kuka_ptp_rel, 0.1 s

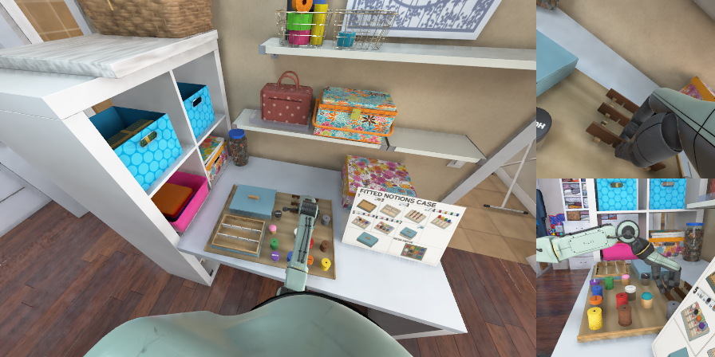R joints -16 14 88 0 -61 1, 666 185 40, 7 2 -100, 96 26 7, 0, tips 19 47 149, 22 66 150, 8 53 84, -13 49 75. Torso joints 656. Base. Head 33 46. Camera 98 44 877, 59 37 -72, 54 -84 0

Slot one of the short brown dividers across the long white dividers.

PTP_REL {A1 -0.03, A2 0.07, A3 1.89, A4 0.70, A5 -2.02, A6 -1.03}
